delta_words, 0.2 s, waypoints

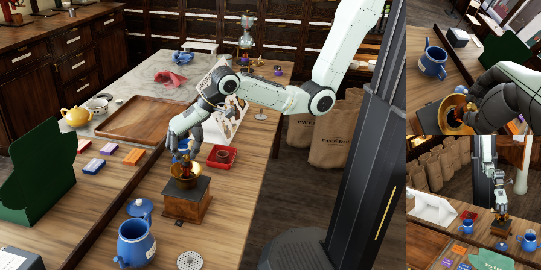R -53 599 873, 0 100 0, -98 0 -21, 17, tips 19 37 148, 31 73 150, 8 72 149, -13 52 68. Base. Camera 817, 0 52 86, 100 0 0

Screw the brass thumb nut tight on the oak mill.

R near 1 cw 17 close 15t502515496i498494498m500494497r500499500 B500500500
